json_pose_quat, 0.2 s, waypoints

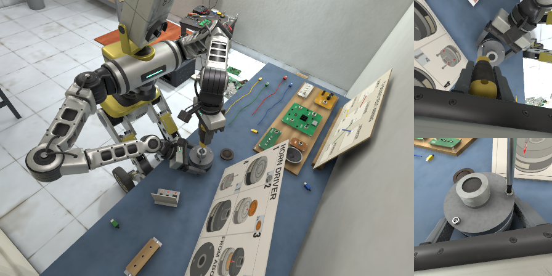R 440 -51 804, 57 66 -50, 76 -65 0, 92. L 464 -79 993, -1 -1 -100, -94 34 0, 32. Base. Camera 749 -440 1538, -39 51 -77, 71 69 10
{"right": {"position": [0.440, -0.051, 0.804], "rotation": [0.208, -0.787, -0.360, -0.456], "gripper": 0.092}, "left": {"position": [0.464, -0.079, 0.993], "rotation": [0.006, 0.576, -0.817, 0.003], "gripper": 0.032}, "base": [0.000, 0.000, 0.000]}

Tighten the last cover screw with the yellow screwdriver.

{"right": {"rotation": [0.209, -0.786, -0.362, -0.456], "gripper": 0.088}, "left": {"position": [0.466, -0.079, 0.991], "rotation": [0.002, 0.413, -0.911, 0.003], "gripper": 0.018}}
